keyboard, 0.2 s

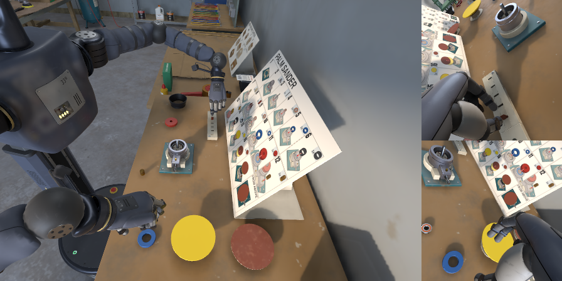R -139 503 224, 0 100 0, 79 0 62, 60, tips 15 9 124, 24 84 126, 6 84 125, -10 40 66, -22 39 59. L 44 593 795, 0 100 0, -1 0 100, 2, tips 15 -34 124, 16 -60 126, 7 -44 74, -10 -40 66, -21 -39 60. Base. Camera 656, 4 70 71, 100 -6 0

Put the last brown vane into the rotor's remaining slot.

L> d1 f7 s1
